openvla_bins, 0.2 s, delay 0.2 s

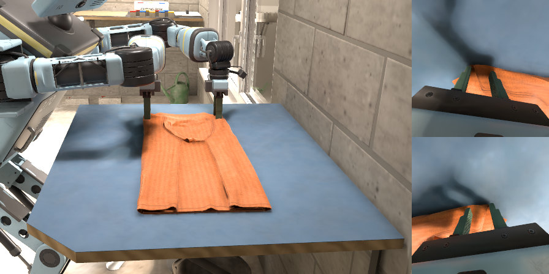R -195 -78 1579, -2 95 30, -13 -30 94, 40. L 40 -78 1602, -2 96 29, 12 29 -95, 41. Base. Camera 1302, 3 -94 -35

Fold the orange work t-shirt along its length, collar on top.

128 129 127 128 128 128 70 128 128 127 128 127 129 65 128 128 128
